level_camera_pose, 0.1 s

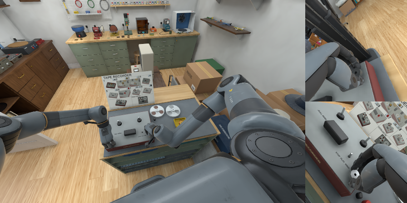R -20 668 288, -1 100 -1, -52 1 85, 18, tips 17 28 123, 25 63 125, 6 62 124, -13 42 57. L -280 670 235, 1 100 1, -39 0 92, 17, tips 18 -30 123, 25 -63 124, 6 -64 124, -14 -59 121. Base. Head -19 49. Camera 753, 0 75 66, 100 0 0
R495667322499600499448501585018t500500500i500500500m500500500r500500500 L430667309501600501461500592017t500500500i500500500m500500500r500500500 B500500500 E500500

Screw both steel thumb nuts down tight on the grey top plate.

R495667322500600500494500600003t502509498i500496499m500497500r500499501 L431668309500600500509500600003t499491497i500504499m500502500
